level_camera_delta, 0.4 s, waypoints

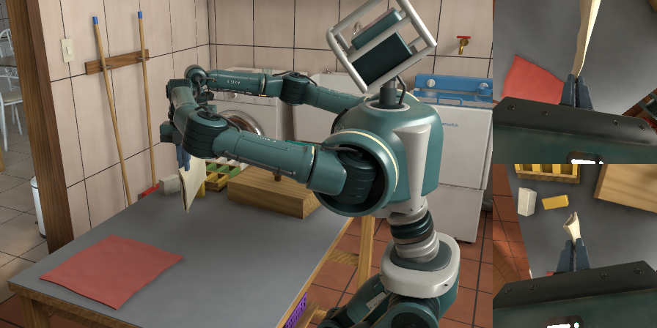R -152 487 1474, 0 100 0, 99 0 -15, 6. L -176 490 1294, 0 100 0, 99 0 -14, 4. Base. Camera 693, 0 35 94, 100 1 0

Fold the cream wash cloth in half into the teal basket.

R504484517500476500501 L544484516501475499497
